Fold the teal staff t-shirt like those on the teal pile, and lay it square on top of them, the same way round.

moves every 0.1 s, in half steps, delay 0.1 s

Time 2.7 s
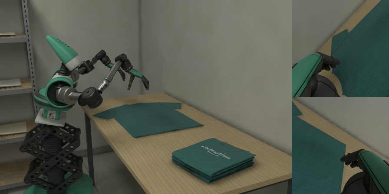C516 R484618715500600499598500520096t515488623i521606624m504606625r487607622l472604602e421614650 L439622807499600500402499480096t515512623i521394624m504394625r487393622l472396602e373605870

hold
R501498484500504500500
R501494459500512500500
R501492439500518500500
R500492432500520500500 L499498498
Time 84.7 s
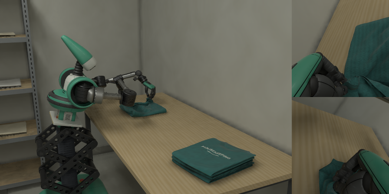C516 R449668821500600501529499596000t515537623i522548625m505546625r487547622l472549609e467634717 L504668837502600499411502545000t514466624i521451625m502451627r487453622l472451609e401636852

R499522506 L498524507
R498522504 L496522505
R498522504 L498520504
R497518502 L498518504
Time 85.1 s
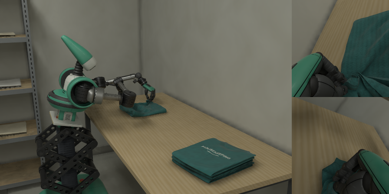C516 R449673822500600501529499596000t514537623i522548625m505546625r487547622l472549609e467636717 L504673838502600499411502545000t514466624i521451625m502451627r487453622l472451609e400638852

R498510501 L500510503
L498504501
hold
R500500500
L500500500
Rt505535483i496479489m500490494 Lt506461481i497523488m503513492r500499500
Rt504524490i498490495m499500498r499508501l498507502 L500500500500500503500t504473489i499511495m502503496r499492501l498493501
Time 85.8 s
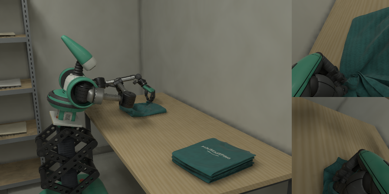C516 R448674822500600501529499596000t514537623i522548625m505546625r487547622l472549609e467637718 L504674838502600499411502545000t514465624i521450625m503451627r487453622l472451609e400638852

Rt501498499i500515502m499515501r499519501l498519502 L500498500t502499498i500489500m500485500r499480502l497483502
R498498501t501479501i500527501m500529501r498532501l500526501 Lt501519501i500474500m501475499r500471500l500471500
R498496501t501473502i500528500m500526501r501521500l502523498 L500496500t501525501i499473499r500480499
R500494500t500479501i499520498m500515499r502509498 L500494500t500525501i499479499m501485499r501491498
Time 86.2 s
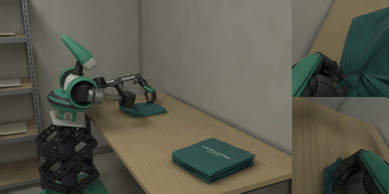C516 R448674823500600501529499596035t515521624i522572626m504572626r486575623l471575611e467636718 L503674839501600499411501545036t515478624i521428626m504428626r487426622l471424610e400638851

R500492500t500492500i499508499m500508499r502504498l501507499 L500492500t500510499i499492499m500493499r501494499l502495499e499490506
R500488500t500499500i499502500 L500488500t500501500i500499500
R499486498502502499500 L500486500t500497500
R499482498502504499500 L500480500500502500500
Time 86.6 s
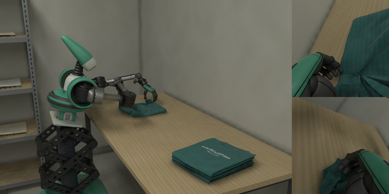C516 R448672823500600502530498595050t515514624i521580625m504579625r488579621l472582610e467636718 L504672839501600499411501545052t515487624i521420625m504421625r488421621l473419609e400636852

R499478498500506500500r500501500 L499478498
R499470496500508500500 L499474496500502500500
R499466493499510498500e501490504 L501470494500504500500
R500460490499512498500 L504464492
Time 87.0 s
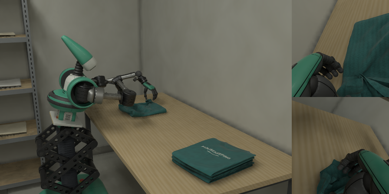C516 R448667822501600502535498594050t515514624i521579625m504580625r488580621l472582610e467634718 L504667838501600499412501547050t515486624i521421625m504421625r488420621l473419609e401634852

R500458487500514500500 L504462489500504500500
R501460484500514500500 L503464488500504500500
R501464484500514500500 L505466486500504500500
R501468484500516500500 L505472486500504500500
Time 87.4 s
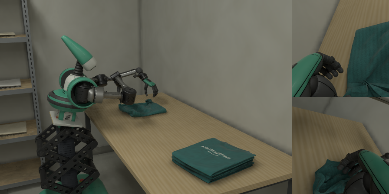C516 R449658819501600502544498590050t515514624i521579625m504580625r488580621l472582610e468630719 L505659836501600499413501549050t515486624i521421625m504421625r488420621l473419609e404631851

R501474482500522500500 L505478486500506500500
R503478478500526500500 L505480484500506500500
R503478475500528500500 L505480481500506500500
R505480471498528501500 L506480478500506500500
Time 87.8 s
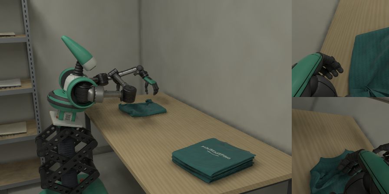C516 R449654815501600502557498582050t515514624i521579625m504580625r488580621l472582610e468628718 L506656833501600499415501552050t515486624i521421625m504421625r488420621l473419609e406630850

R507480469500528500500 L507482477500506500500
R507482467499528498500 L509484475500506500500
R507484464499528498500e506466488 L509486473500508500500
R508486461498528501500e508454481 L509486470500508500500
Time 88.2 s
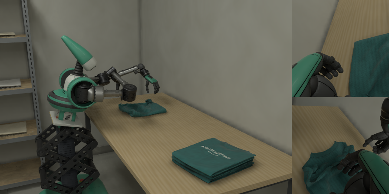C516 R451650808502600502574498567050t515514624i521579625m504580625r488580621l472582610e469623717 L508652827500600499418501557050t515486624i521421625m504421625r488420621l473419609e409628847

R508486458500528500500e508450478 L509486470500506500500
R510488454500530500500e507456477 L510490467500506500500
R512488453500530500500e504456476 L511492466500506500500
R512492450498528501500e504458472 L513494465500506500500
